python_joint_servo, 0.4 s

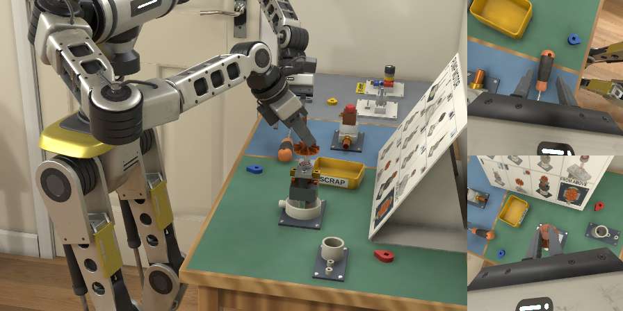R joints 70 36 -75 109 -120 67 29, 492 -39 171, 42 40 -82, 69 -73 0, 14. L joints 85 80 -114 123 -89 40 -36, 346 236 70, 16 -47 -87, -95 -32 0, 46. Torso joints 471. Base. Camera 944 -1324 753, -39 82 -42, 90 43 1
right.servo_j([1.230, 0.636, -1.307, 1.909, -2.096, 1.164, 0.500])
right.gripper.move(0.014)
left.servo_j([1.486, 1.394, -1.992, 2.144, -1.551, 0.706, -0.633])
left.gripper.move(0.046)
torso.move(0.471)
base.move(0.000, 0.000, 0.000)

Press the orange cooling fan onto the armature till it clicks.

right.servo_j([1.215, 0.635, -1.313, 1.901, -2.110, 1.150, 0.496])
right.gripper.move(0.000)
